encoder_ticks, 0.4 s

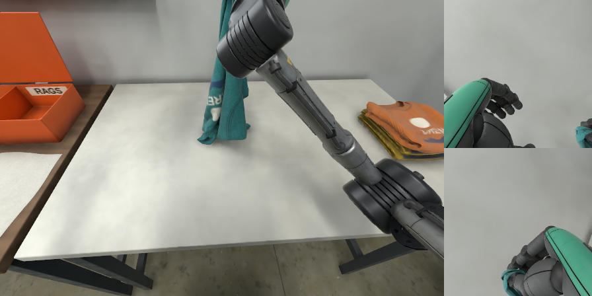R joints 65 18 -44 119 -28 -87 138, 609 -75 390, 92 39 9, 38 -92 7, 0, tips 15 38 125, 21 53 126, 4 50 126, -13 47 121, -27 49 110. L joints 108 20 -39 94 47 -85 31, 576 15 513, 56 -23 -79, -72 33 -61, 53, tips 15 -13 124, 21 -80 125, 4 -81 125, -13 -81 122, -28 -83 109. Torso joints 180. Base. Head -4 36. Camera 176 -6 422, 67 -6 -74, -7 -100 1
2791,2257,1551,3398,1730,1061,3616,0,15,38,125,21,53,126,4,50,126,-13,47,121,-27,49,110,3273,2274,1600,3118,2584,1084,2405,53,15,-13,124,21,-80,125,4,-81,125,-13,-81,122,-28,-83,109,180,0,0,2048,2003,2459

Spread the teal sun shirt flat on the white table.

2795,2278,1556,3409,1749,1079,3589,0,17,64,114,20,37,120,5,43,122,-13,47,121,-27,49,110,3249,2289,1610,3144,2576,1079,2443,53,15,-13,124,21,-80,125,4,-81,125,-13,-81,121,-28,-83,109,180,0,0,2048,2003,2459
